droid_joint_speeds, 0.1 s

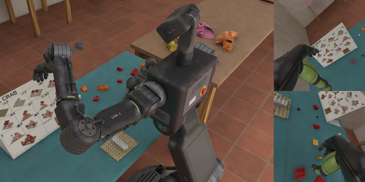R joints 11 39 -32 120 -132 67 166, 366 -123 85, 0 0 -100, 55 84 0, 29, tips 15 17 124, 15 78 125, 6 44 75, -10 40 66, -21 39 60. L joints 17 106 14 119 100 -77 33, 377 370 472, 0 0 -100, -100 0 0, 96, tips 15 12 123, 21 -106 124, 4 -106 125, -13 -107 122, -28 -104 102. Torso joints 476. Base. Camera -390 820 1164, 46 -60 -65, -77 -64 4

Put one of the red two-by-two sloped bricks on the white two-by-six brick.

[-0.49, -0.43, 1.07, -0.15, -0.33, 0.25, -0.10, 0.70, 0.000, 0.000, 0.000, 0.000, 0.000, 0.000, 0.000, 0.000, 0.000, 0.000, 0.000, 0.000, 0.000, 0.000, 0.000, 0.00, 0.00, 0.00, 0.00, -0.01, 0.00, 0.00, 0.00, 0.000, 0.000, 0.000, 0.000, 0.000, 0.000, 0.000, 0.000, 0.000, 0.000, 0.000, 0.000, 0.000, 0.000, 0.000, 0.003, 0.000, 0.000, 0.00]
